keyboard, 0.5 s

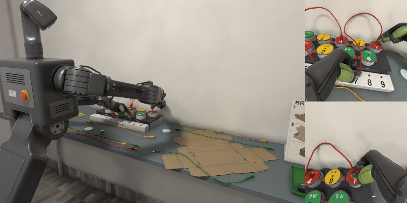R 5 425 1449, -48 72 50, 71 -1 70, 1, tips 15 35 124, 16 57 126, 7 45 62, -10 43 56, -22 42 51. L -148 465 1369, 67 74 -10, -13 -1 -99, 1, tips 16 -36 124, 16 -58 126, 7 -45 63, -10 -43 56, -22 -42 51. Base. Camera 1339, 0 26 97, 100 0 0

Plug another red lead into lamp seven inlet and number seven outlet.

R> a2 r1 x1 little 0 0 1 L> a2 w1 x1
